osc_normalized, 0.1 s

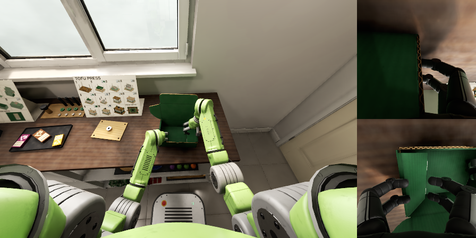R 495 -91 74, 3 12 -99, 3 99 12, 34, tips 18 -21 123, 18 30 130, -18 30 131, -18 -21 124. L 503 130 13, 51 4 -86, -1 100 4, 11, tips 19 11 127, 18 -16 127, -18 -17 128, -18 4 130. Base. Head 0 54. Camera 93 1 767, 59 0 -81, 0 -100 0

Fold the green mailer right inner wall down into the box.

[0.000, 0.003, -0.011, -0.028, 0.001, 0.001, 0.18, -0.003, -0.017, 0.009, 0.000, 0.000, 0.000, 0.000, 0.000, 0.000, 0.000, -0.017, 0.006, 0.000, 0.002, 0.000, 0.000, 0.000, 0.000, 1.00, 0.000, 0.000, 0.000, 0.000, 0.000, 0.000, 0.000, 0.000, 0.000, 0.000, 0.000, 0.000, 0.000, 0.000, 0.000, 0.000, 0.000]
